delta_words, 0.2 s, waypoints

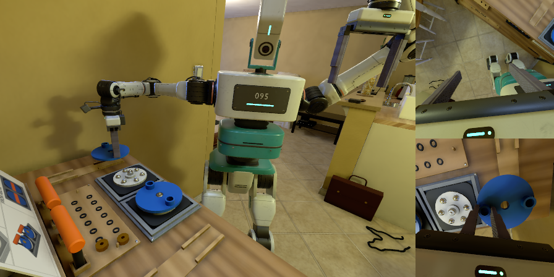R -355 380 730, 0 100 0, -46 0 89, 30. L 419 23 561, 0 100 0, -100 0 3, 128. Base. Camera 1272, 3 37 93, 100 -7 0

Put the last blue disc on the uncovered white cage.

R right 39 up 2 near 36 tipaway 0 close 10 L right 0 B500500500
